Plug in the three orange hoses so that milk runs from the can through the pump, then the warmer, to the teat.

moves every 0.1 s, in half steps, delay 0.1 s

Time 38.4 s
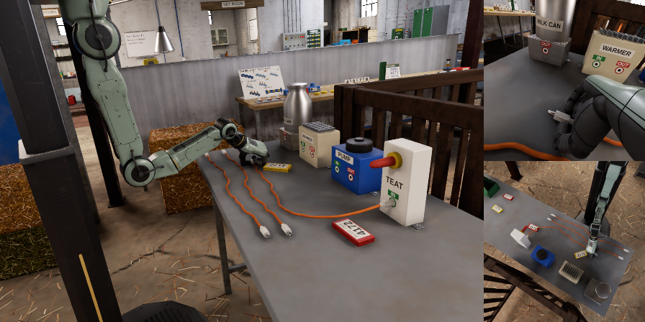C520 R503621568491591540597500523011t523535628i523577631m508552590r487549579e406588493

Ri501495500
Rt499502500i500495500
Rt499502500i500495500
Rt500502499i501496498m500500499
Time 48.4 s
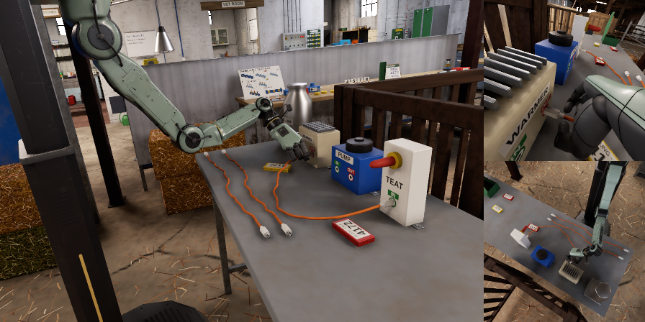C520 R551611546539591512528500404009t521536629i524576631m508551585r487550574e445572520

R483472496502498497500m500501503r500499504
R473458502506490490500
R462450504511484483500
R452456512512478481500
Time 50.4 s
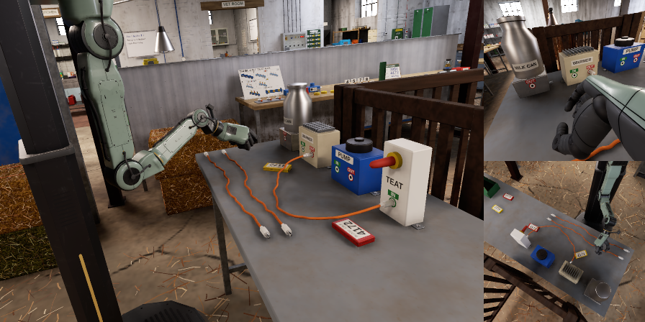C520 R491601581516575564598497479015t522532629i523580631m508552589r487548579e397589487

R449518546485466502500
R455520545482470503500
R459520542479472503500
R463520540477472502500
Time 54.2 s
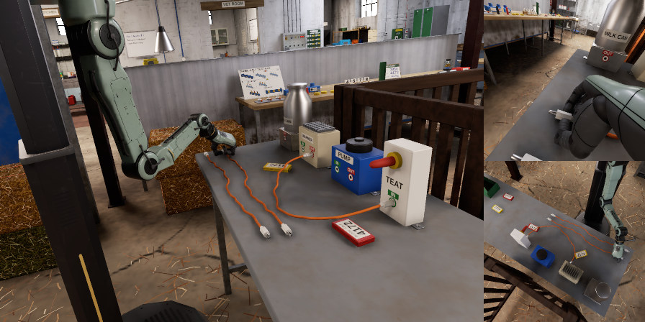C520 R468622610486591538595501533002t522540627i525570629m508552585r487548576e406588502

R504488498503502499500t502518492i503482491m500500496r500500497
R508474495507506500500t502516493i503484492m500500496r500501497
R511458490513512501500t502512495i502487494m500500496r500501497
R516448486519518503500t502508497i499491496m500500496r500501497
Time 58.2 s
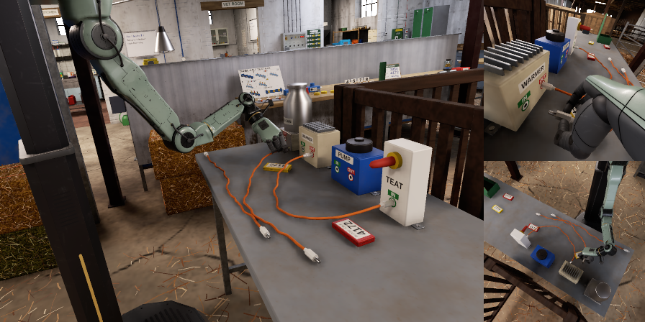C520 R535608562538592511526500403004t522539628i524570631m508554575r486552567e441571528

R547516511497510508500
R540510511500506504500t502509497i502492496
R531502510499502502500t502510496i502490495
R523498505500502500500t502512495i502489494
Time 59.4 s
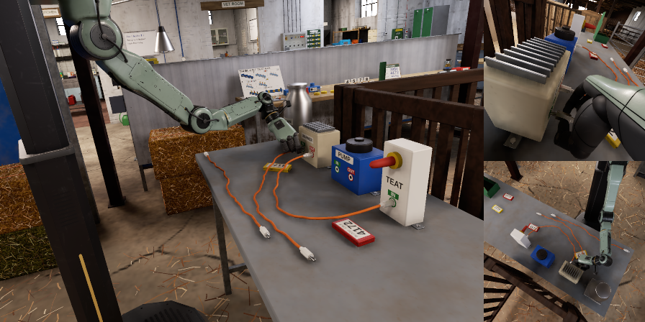C520 R548611566535594507520500402004t522539628i525570631m508554575r486552567e453560535

R508500503t503517492i503484490r500499501
R511498505500502500500t504521490i504480488
R515498510500506500500t504522489i504478486
R519496512506508502500t505523488i503477485r500500499
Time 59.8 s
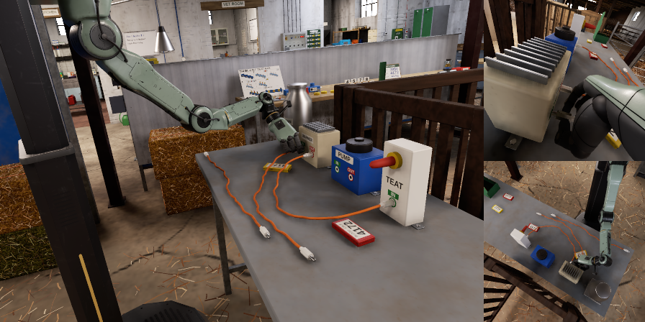C520 R549611566535594506518500402003t521541627i526570630m508554576r486551568e455557537

R517496511519510507500
R516496508531510510500
R516496505536504511500
R516498505537500509500
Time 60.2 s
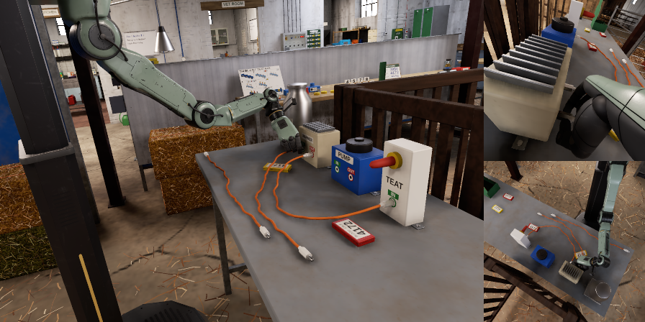C520 R550611567530593519510516402002t520541627i524570630m508554576r486551567e458557534

R516498505537500509500
R515496507525498506500
R513496509497498501500
R513496509475498494500
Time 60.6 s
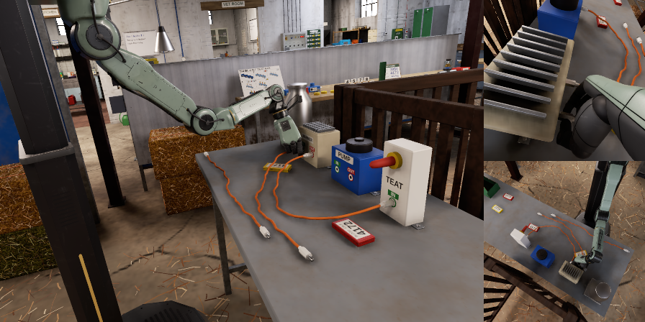C520 R551611568526590536509535407002t519541627i524570630m508554576r486551567e458559529

R512498510466498490500
R514498511464500489500
R514498511464500489500
R511498509464498489500
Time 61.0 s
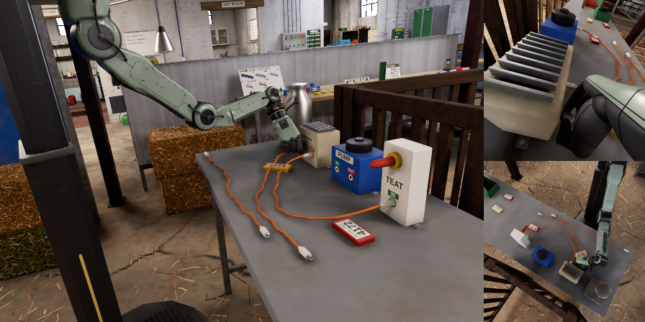C520 R552611567532594514510511401002t520541627i524570630m508554576r486551567e459554538

R509498508468498491500
R508498510472500492500
R509498508492500497500
R510498506516500505500
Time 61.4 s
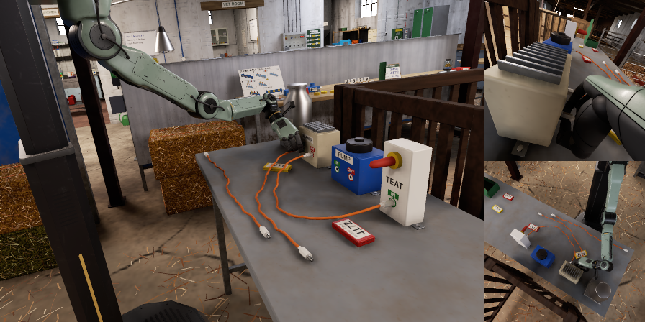C520 R552611567538592494511489401002t520542627i524571631m508554576r486551567e460548544

R508496505520498506500
hold
R509496508502500501500
hold
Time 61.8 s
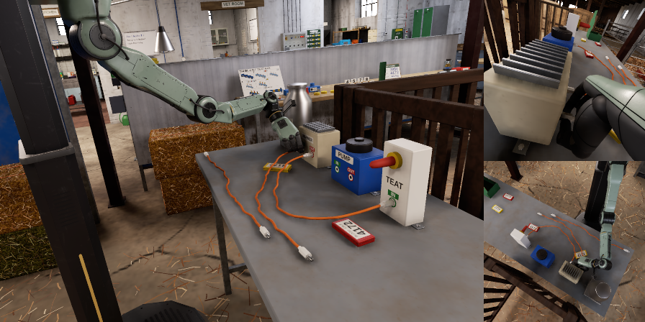C520 R552611567535594503511499401002t519542627i524571630m508554576r486551567e459552540

Rt506521488
R507498504t503511495i502488494
R503498502500500500500t501500500i500499500
R502500501t500499500i500501500
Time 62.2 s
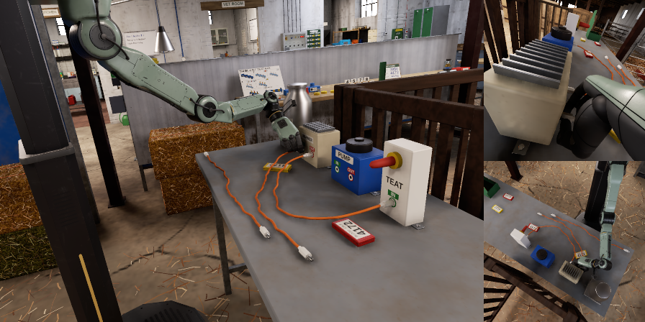C520 R552611567535593503511499401002t519541627i524571631m508554576r486551567e459552540

hold
R494502498500496500500t500499500
R483502494502486497500i500500499
R473504490502480494500t501497499i500502499
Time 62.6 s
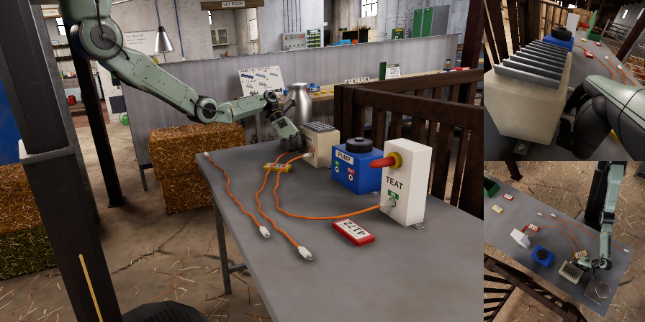C520 R551611567536593504513499401006t519539628i524573631m508554576r486551567e456557538

R465502487503476492500t501497499i500503499
R473502490502480494500
R487502494t501500501m500499505r500498505
Rt502501502i500501501m500500507r500499506
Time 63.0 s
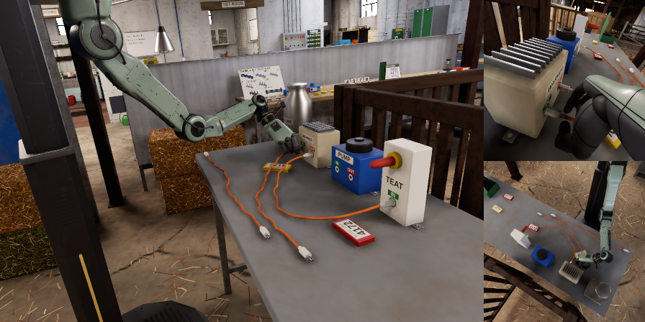C520 R545611565539592511528500404010t520536627i524576630m508554576r486551567e446567531

Rm500500507r500499506
Rt501499501m500500507r500499507
R495490497499500497500t501495500i499504500m500499506r500499506
R489474495498498496500m500499505
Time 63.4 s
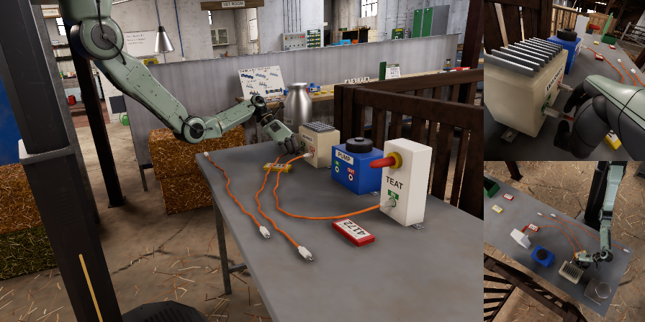C520 R545611565539591511528500404009t522536629i524577631m508553586r487549576e446568530

R480458487490494494500r500500502
R471446472479490489500
R470450455471488486500
R476462442467486488500
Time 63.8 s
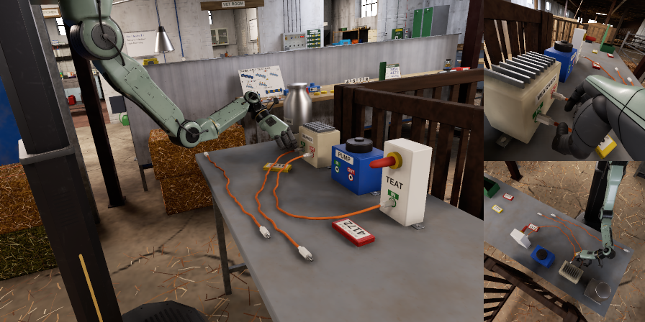C520 R541601560544589504533487406015t522532628i523580631m508552589r487549579e439573526

R482478432466486490500
R485488424465486492500
R487494420464486496500
R487498416463484498500
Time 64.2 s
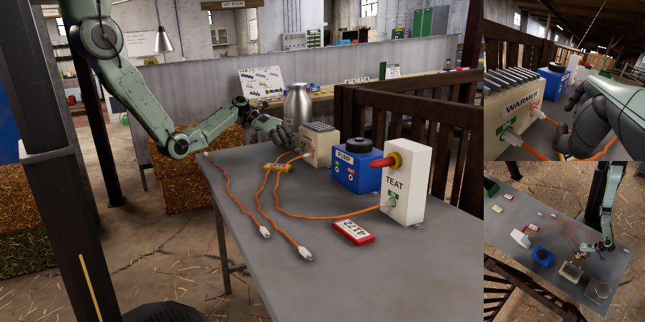C520 R537596544550585487542463417015t522532628i523580631m508552590r487549579e429580516

R489500413464484501500
R490502411466484502500
R492502409466484505500
R490502408467484507500
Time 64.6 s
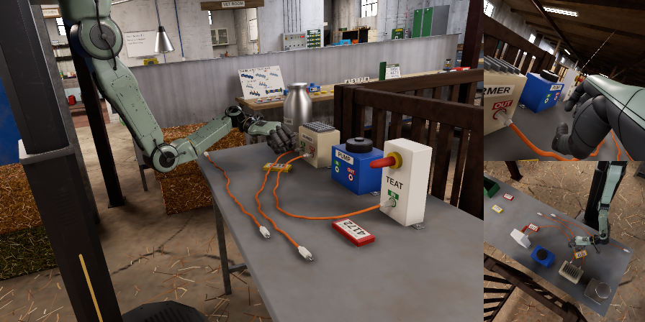C520 R535596524552581472552444436015t522532628i523580631m508552590r487549579e418586504

R489500410467482510500
R489500410469482511500
R488500407470484514500
R489498405471484515500
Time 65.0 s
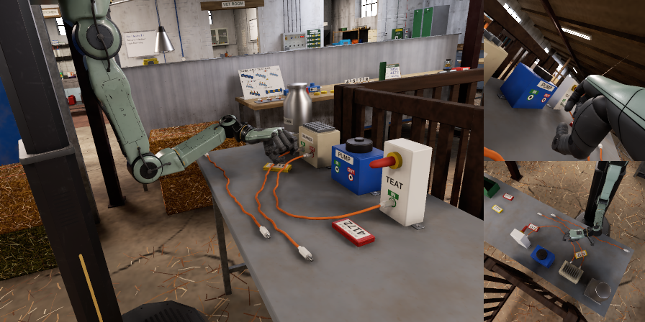C520 R532596503549577459565436458015t522532628i523580631m508552590r487549579e407588493

R488498407472482518500
R488496407474482519500
R488496404474484519500
R487496402475484520500
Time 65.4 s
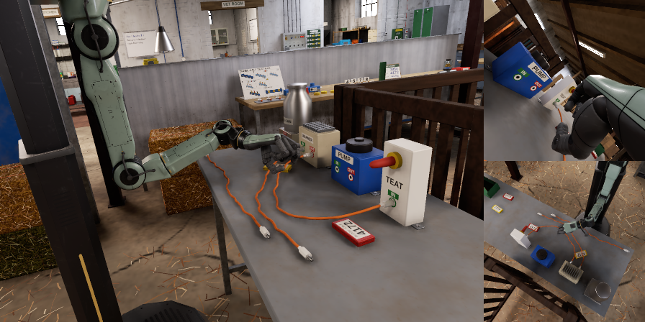C520 R530595482544574450578441481015t522532628i523580631m508552590r487549579e397589489

R488498407475484520500
R488498411478486519500
R490500415478486519500
R492502416478486519500
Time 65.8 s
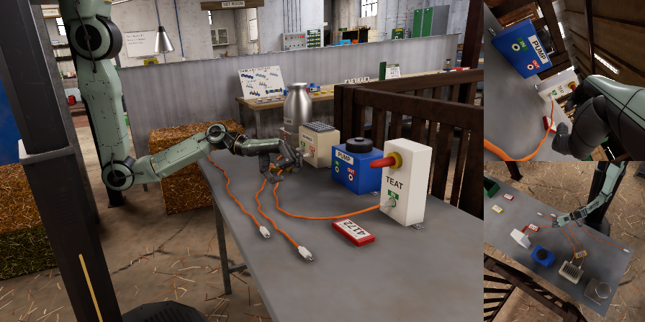C520 R527595461540572443588452500015t522532628i523580631m508552590r487549579e394589489

R492504416481486519500
R493506415481486519500
R494508416481486519500
R496514417483486520500
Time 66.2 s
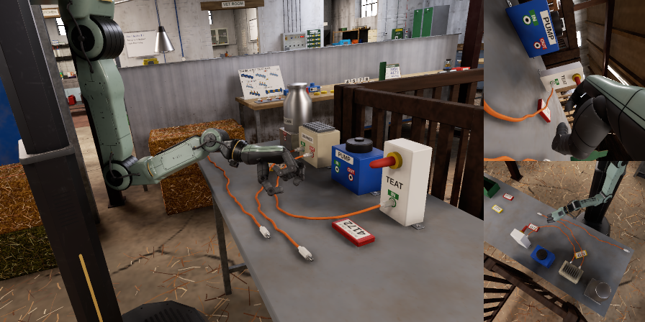C520 R525596442536568437593466517015t522532628i523580631m508552590r487549579e397589490

R496518417483484520500
R498522418484482521500
R500526419485480519500
R500528422486480517500
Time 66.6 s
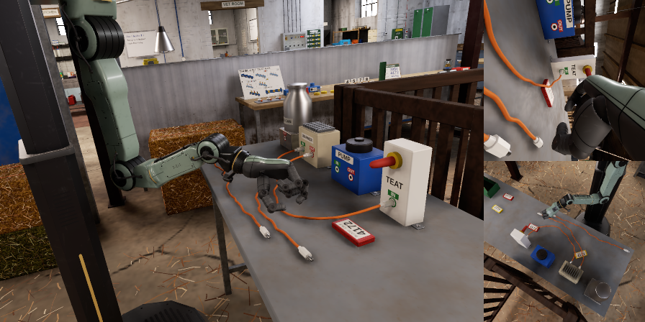C520 R525600423535566433593483532015t522532628i523580631m508552590r487549579e405589486

R502522442489484514500
R501512465492490509500
R500504486
hold
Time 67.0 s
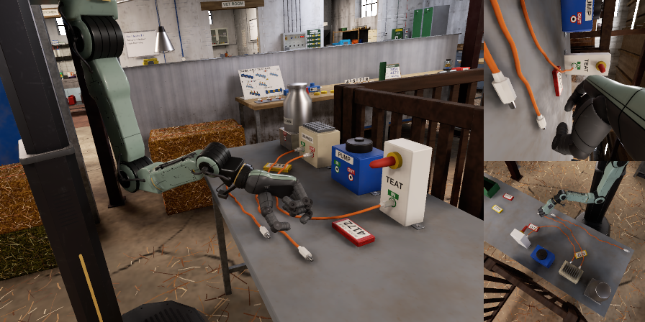C520 R525604412536564432590494543015t522532628i523580631m508552590r487549579e410588482

R499500502500500500500
hold
R500502500
R506512494500502500500
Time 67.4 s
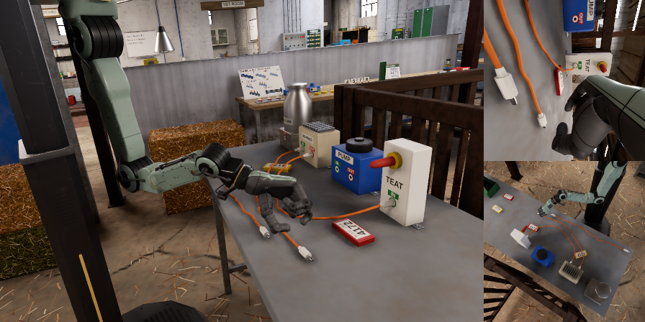C520 R525604412536564432590494543015t522532628i523580631m508552590r487549579e410588482

R511526486502504501500
R516540479502506501500
R518552476499508502500
R512552481499506502500
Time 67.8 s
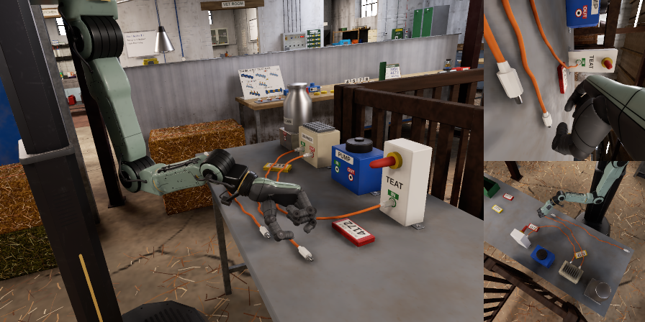C520 R527611408533565431592495539015t522532628i523580631m508552590r487549579e412587480

R504544493
R500530500
R499516502
R499508502
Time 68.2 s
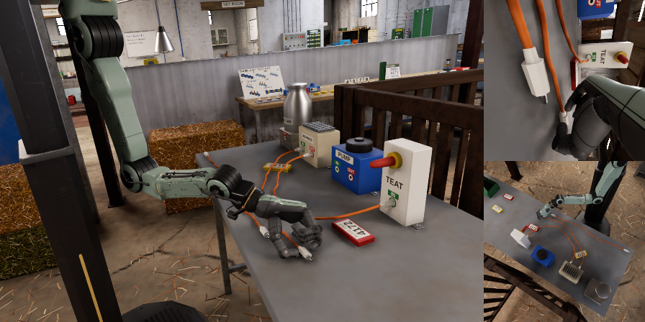C520 R528619407532565431592495538015t522532628i523580631m508552590r487549579e413587480

hold
hold
Ri500499500
Rt502504501i501495500
hold
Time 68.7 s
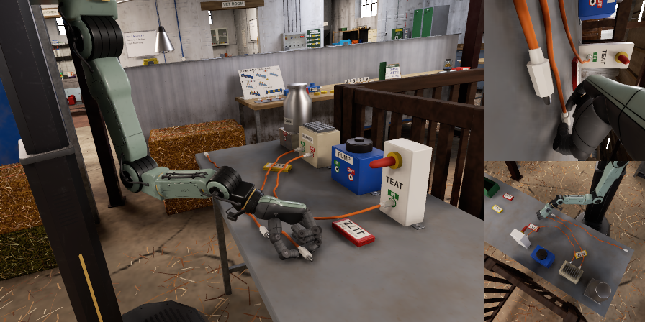C520 R528620407532565431592495538014t521533628i523579631m508552590r487549579e413587480

Ri501495500
R500506500t501503500i500495500
Ri500495500
Rt501502500i501495500
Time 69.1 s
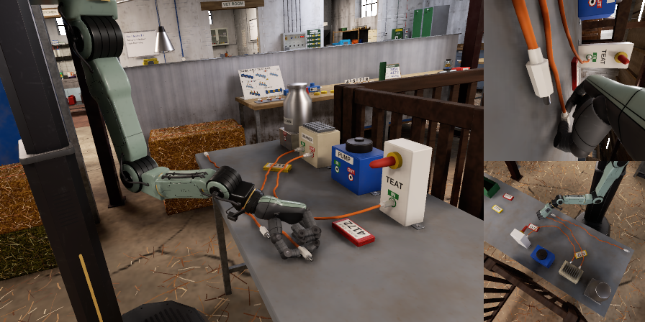C520 R529619407532565431592495538007t521537628i524574631m508552590r487549579e413587480

Rt501502501i501495500
Rt501498500i501494499
Rt501501499i501497498
Rt502512494i502488493m500500497r500500498
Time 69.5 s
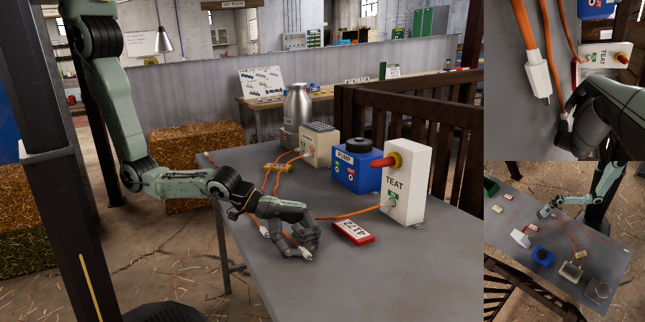C520 R529619407532564431592495538006t522537628i524571631m508552590r487549579e413587480

Rt503522489i504481488m500499496r500500496
Rt504525487i505478486
Rm500500496r500500497
Rt503525487i505476485m500500496r500500497
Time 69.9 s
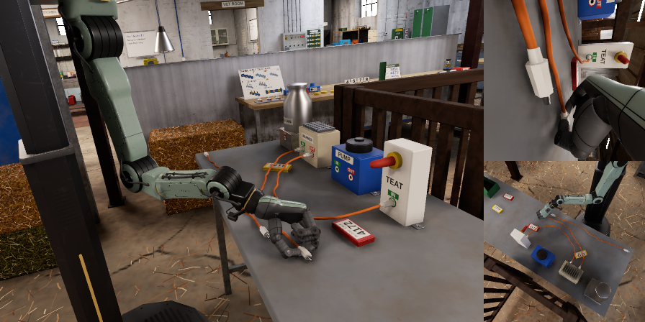C520 R529619407532565431592495538003t522539628i524571630m508552585r487549575e413587480

Rt504525486m500500496r500500497
Rm500500496r500501497
Rm500500496r500501497
hold
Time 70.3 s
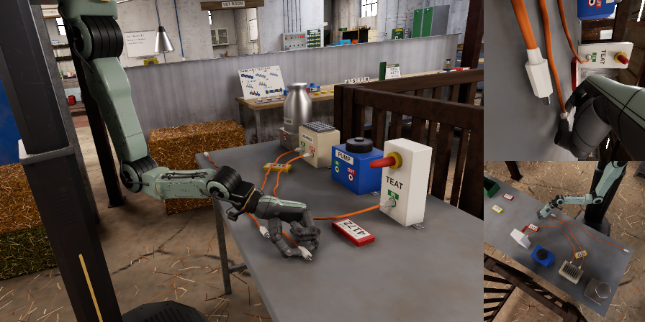C520 R529619407532564431592495538003t522539628i525571631m508552580r487550571e413587480

Rm500501497r500501497
hold
hold
R501496503500498500500t504523487i505477485m500502499r500501498
R503484507500496500500t503521489i504479487
